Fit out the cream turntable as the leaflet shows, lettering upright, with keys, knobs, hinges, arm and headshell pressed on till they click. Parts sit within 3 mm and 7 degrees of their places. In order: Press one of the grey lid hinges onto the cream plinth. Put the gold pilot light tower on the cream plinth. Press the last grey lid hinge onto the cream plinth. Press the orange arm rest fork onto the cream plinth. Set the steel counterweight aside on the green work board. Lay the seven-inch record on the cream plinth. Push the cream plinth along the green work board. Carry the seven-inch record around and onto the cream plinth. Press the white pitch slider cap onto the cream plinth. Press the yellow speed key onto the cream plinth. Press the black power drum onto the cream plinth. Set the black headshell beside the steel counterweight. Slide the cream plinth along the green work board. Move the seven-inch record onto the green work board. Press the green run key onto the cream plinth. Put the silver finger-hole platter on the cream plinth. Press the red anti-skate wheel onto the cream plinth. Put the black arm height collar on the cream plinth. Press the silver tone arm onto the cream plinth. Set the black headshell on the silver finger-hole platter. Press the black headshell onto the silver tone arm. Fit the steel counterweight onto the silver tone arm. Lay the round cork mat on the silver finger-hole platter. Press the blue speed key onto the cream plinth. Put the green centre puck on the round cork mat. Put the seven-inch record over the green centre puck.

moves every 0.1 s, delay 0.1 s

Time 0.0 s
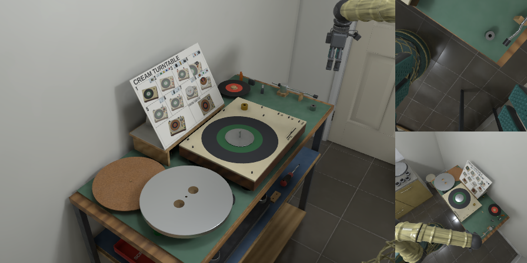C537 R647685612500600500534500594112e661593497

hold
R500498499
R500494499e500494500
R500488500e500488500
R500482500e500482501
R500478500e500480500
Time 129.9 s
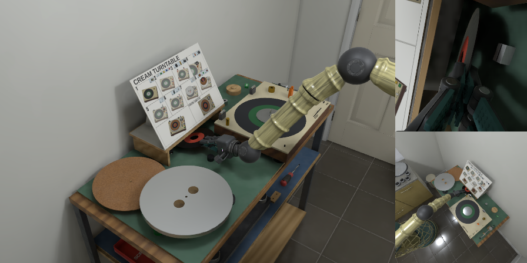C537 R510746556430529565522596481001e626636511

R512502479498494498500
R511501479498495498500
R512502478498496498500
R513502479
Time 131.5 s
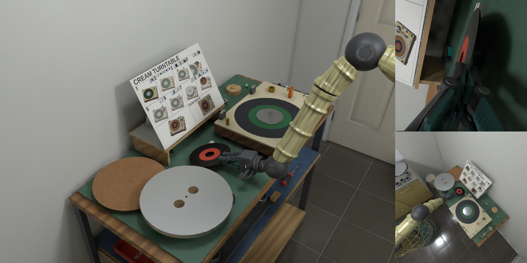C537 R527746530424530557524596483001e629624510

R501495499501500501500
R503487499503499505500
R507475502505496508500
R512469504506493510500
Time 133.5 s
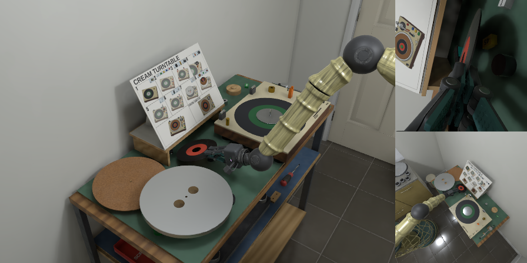C537 R510742537424532557525595481001e626628508

R470499526
R473499524e493519496
R477500521e493518495
R484501514e497515500
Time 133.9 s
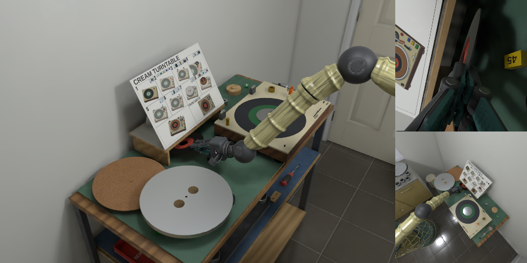C537 R498742546424532557525595481001e624635507

R491505509500500500500e498513501
R497509505500500499500
R500510501499500499500
R500506499
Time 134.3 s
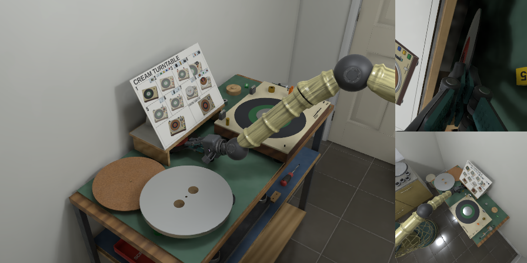C537 R494744551424532556526595481001e622641506

hold
R501502500500500498500
hold
hold
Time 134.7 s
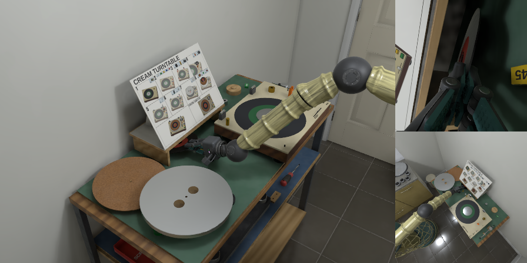C537 R494746551424532557525595481001e622642507

hold
hold
R510501492
R519501485
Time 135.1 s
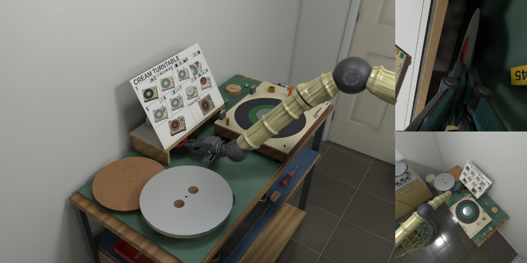C537 R494746551424532557525595481001e622642506

R523501481
R523503480
R523503480
R523503480
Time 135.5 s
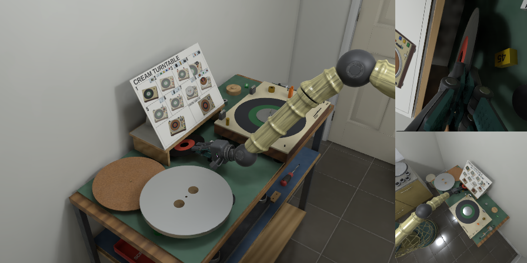C537 R502745544424531557524595482001e624636507

R523502481
R523502481
R522503482
R519503484
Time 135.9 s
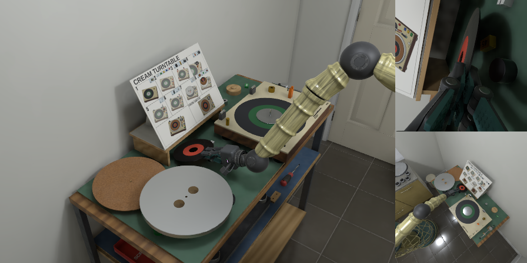C537 R511745535424530557524595482001e626630508

R512503490
hold
hold
hold
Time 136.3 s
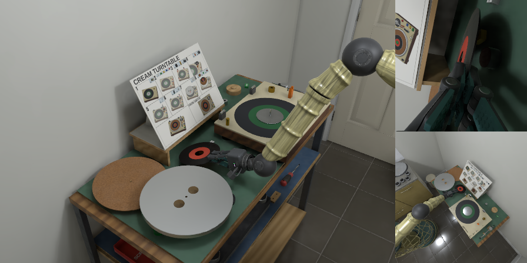C537 R516745531424530557524595482001e626627507

R502493499499500498500e502489497
R504484498500500499500e504481496
R513480491e506477497
R521484483501499501500e507479499
